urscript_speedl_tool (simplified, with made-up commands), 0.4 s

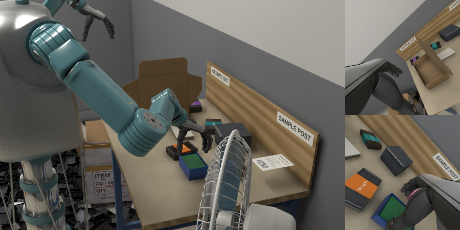R 70 643 1167, 0 100 -1, 95 0 32, 77, tips 15 0 125, 21 91 126, 4 91 126. L -305 340 1569, 0 100 0, -89 0 -45, 96, tips 15 12 123, 21 -106 124, 4 -106 125. Base. Camera 713, 0 40 92, 100 0 0

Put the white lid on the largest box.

right: speedl(in_tool([0.206, 0.041, -0.008, 0.00, 0.01, 0.07]), a=5)
right: rq_move(2)
right: set_thumb([0.000, -0.007, 0.000])
right: set_index([0.000, 0.012, 0.001])
right: set_middle([0.000, 0.013, 0.000])
left: speedl(in_tool([0.000, 0.000, 0.000, 0.00, 0.00, 0.00]), a=5)
left: rq_move(0)
left: set_thumb([0.000, 0.000, 0.000])
left: set_index([0.000, 0.000, 0.000])
left: set_middle([0.000, 0.000, 0.000])
set_base([0.000, 0.000, 0.000])
